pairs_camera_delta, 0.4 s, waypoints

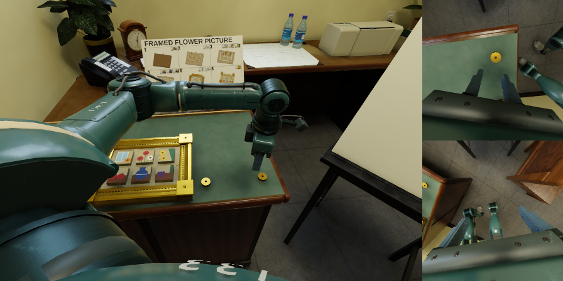R 355 111 212, 0 73 68, 80 41 -44, 110. L 132 57 582, -1 73 68, -24 66 -71, 41. Base. Head 37 43. Camera 1273, 0 -73 -68

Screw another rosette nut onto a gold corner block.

R: position x=+0 y=+0 z=+0 rotation rx=+0.0 ry=-0.1 rz=+0.0 | L: position x=+25 y=+22 z=+12 rotation rx=+0.0 ry=-3.6 rz=-3.6 | base forward=+0 left=+0 turn_left=+0.0 | head pan=-0.1 tilt=+0.0
